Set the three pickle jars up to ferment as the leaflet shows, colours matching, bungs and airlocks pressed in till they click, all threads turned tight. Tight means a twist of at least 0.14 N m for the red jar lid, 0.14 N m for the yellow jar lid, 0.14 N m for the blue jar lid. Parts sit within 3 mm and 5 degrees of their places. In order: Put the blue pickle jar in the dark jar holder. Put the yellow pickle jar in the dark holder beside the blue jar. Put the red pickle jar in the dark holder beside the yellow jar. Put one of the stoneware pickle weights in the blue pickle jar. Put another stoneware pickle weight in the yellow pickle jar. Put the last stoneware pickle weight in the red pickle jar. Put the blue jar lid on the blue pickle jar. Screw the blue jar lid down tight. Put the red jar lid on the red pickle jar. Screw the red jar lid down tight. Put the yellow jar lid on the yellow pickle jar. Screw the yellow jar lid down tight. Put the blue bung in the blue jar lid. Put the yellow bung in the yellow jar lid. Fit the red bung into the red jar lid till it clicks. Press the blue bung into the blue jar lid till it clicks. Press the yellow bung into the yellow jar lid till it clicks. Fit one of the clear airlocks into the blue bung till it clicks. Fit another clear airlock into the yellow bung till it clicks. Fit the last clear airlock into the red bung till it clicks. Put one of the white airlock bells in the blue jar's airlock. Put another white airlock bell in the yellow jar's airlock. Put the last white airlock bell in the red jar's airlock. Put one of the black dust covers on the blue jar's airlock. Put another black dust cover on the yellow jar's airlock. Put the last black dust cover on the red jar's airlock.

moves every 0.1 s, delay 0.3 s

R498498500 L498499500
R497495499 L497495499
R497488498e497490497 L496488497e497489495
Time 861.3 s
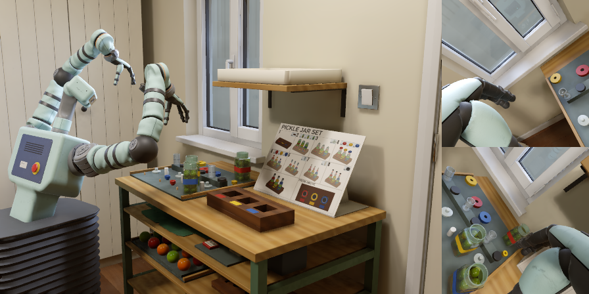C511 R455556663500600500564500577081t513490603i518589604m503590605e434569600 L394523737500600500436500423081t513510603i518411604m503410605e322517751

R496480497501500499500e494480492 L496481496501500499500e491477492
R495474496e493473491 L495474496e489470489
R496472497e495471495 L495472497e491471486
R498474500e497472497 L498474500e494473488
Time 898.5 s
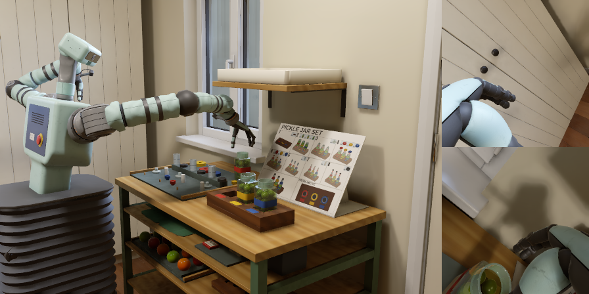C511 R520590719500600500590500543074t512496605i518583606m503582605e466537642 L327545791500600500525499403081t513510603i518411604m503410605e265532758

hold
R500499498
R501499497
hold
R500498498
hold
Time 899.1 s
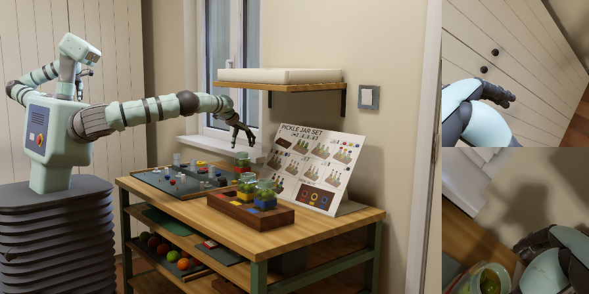C511 R520590719500600500590500543074t512496605i518583606m503582605e466537642 L327545791501600499525499403081t513510603i518411604m503410605e265532758

hold
R499507498
R499517497500499500500
R500526497
R500530497500499500500
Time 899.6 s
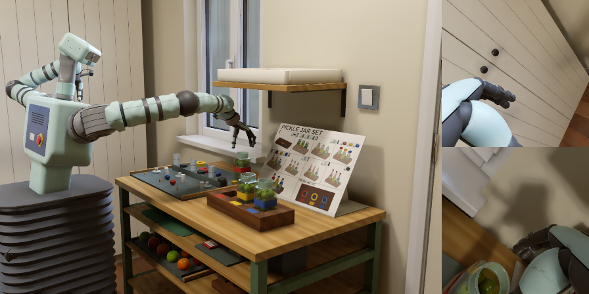C511 R521590719500600500590500543074t512496605i518583606m503582605e466537642 L327545791500600499525499403081t513510603i518411604m503410605e265532758

R499526498
R499518499t501502500i500498500m500497500
R499508499t501508500i500492500m500492500
R499501498t500511500i500489500m500488500
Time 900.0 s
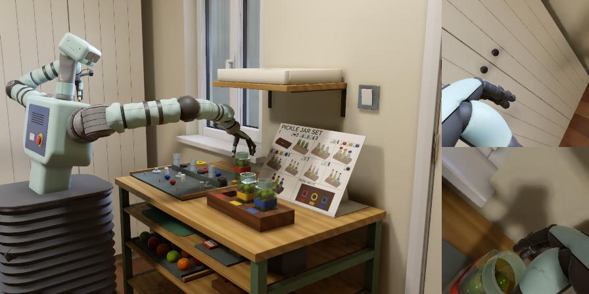C511 R521599718500600500590500544074t512496605i518583606m503582605e467542642 L327545791501600499525499403081t513510603i518411604m503410605e265532758

Rt500510500i500490500m500488500
Rt500510500i500489500m500489500
Rt500503500i500499500m500499500
Rt500514500i500493500m500497499
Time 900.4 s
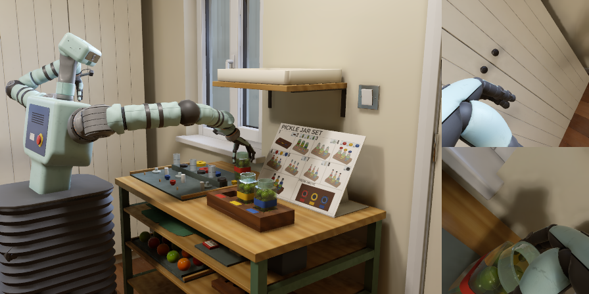C511 R521606718500600499590500544060t513502605i517575606m503575605e467545642 L327545791501600499525499403081t513510603i518411604m503410605e265532758

Rt501525497i500487499m501493498
Rt502528496i500483498m501490498
Rt502528495i500482498m500489498
hold
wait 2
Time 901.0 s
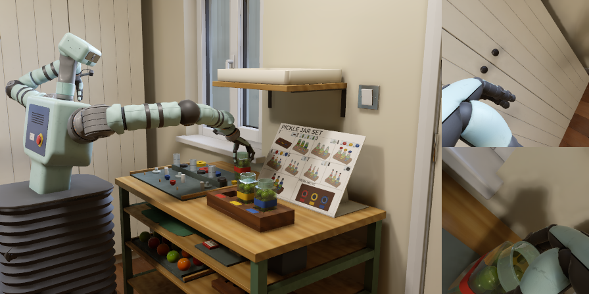C511 R521606718500600500590500544052t513507605i518572606m503572605e467545642 L327545791500600499525499403081t513510603i518411604m503410605e265532758

R499491499
R499483498
R499472495
R497463491
R496461479501499500500
R494464466501498500500
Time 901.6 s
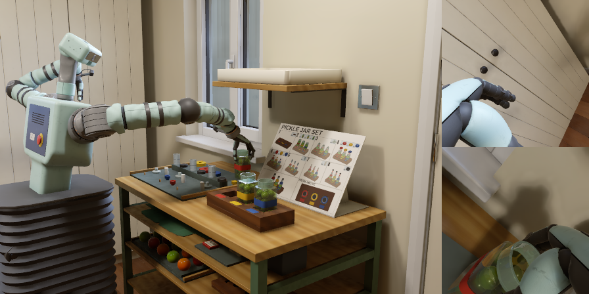C511 R521602718500600499590500544052t513507605i518572606m503572605e467543642 L327545791500600499525499403081t513510603i518411604m503410605e265532758

R493474454500498500500
R492485445499498501500
R491494442500497501500
R491500442500496501500
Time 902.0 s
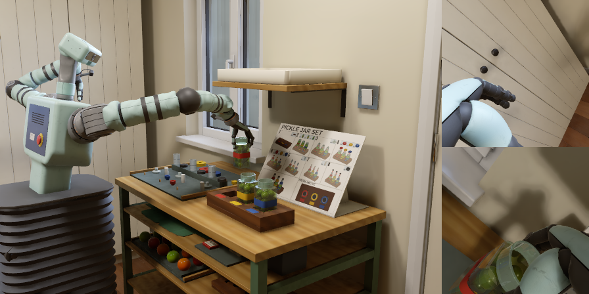C511 R519587707501600501589499546052t513507605i518572606m503572605e468534630 L327545791501600499525499403081t513510603i518411604m503410605e265532758

R491502442499496501500
R490503443499497501500
R490504443500497501500
R490504443500497501500
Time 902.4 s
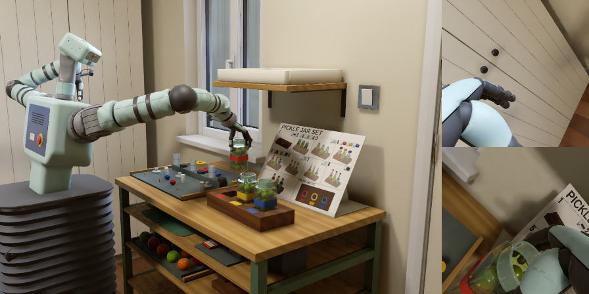C511 R515586682501600500587499550052t513507605i518572606m503572605e466530605 L327545791500600499525499403081t513510603i518411604m503410605e265532758

R490504444500497501500
R491504447
R493504454499499501500
R494504463
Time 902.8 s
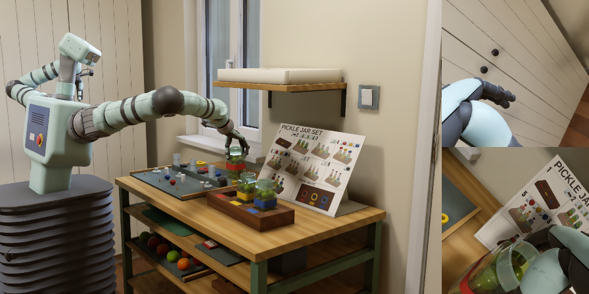C511 R511589657501600501584499554052t513507605i518572606m503572605e457529582 L327545791500600499525499403081t513510603i518411604m503410605e265532758

R495505474
R496505484
R498501493
R499498498
